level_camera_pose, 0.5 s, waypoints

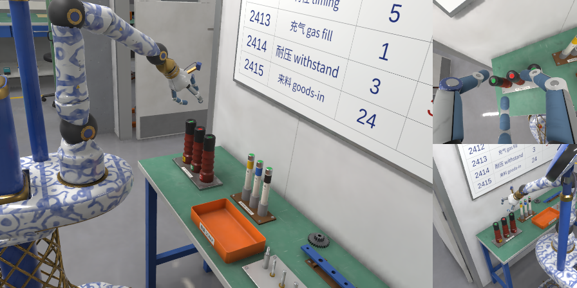R -52 472 1387, 50 72 47, -15 61 -78, 61, tips 0 -39 146, 33 19 146, -33 19 146. Base. Camera 835, 3 43 90, 100 -8 0
R487618597550572547485561422061t500500500i500500500m500500500 B500500500

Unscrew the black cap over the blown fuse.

R487618597550572547485561422062t500499500i501500500m499500500 B518472535
